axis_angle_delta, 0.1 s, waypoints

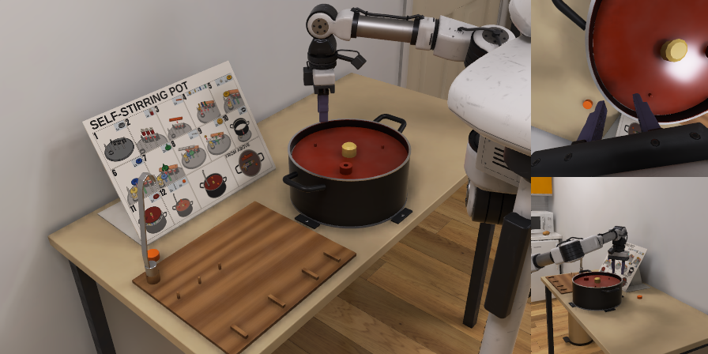R 758 -66 169, -1 1 -100, -78 63 1, 43. Base. Camera -193 831 835, 67 -50 -54, -63 -78 -6

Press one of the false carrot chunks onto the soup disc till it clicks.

position: 3.3 -0.7 -0.5; rotation: -0.32 -0.61 0.73 0.9
base: 0.0 0.0 0.0
